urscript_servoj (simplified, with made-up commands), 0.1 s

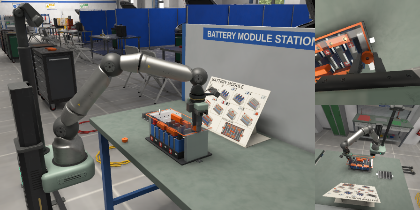R joints 40 34 2 70 -1 76 -25, 507 -379 158, 0 0 -100, -23 -97 0, 29. Torso joints 446. Base. Camera -237 -1271 634, 50 81 -31, 85 -53 -2
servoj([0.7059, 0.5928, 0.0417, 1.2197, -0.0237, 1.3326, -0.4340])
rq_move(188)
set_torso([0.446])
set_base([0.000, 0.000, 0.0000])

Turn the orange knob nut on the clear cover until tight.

servoj([0.6485, 0.5946, -0.0527, 1.2145, 0.0317, 1.3359, -0.0230])
rq_move(255)
set_base([0.000, 0.000, 0.0001])
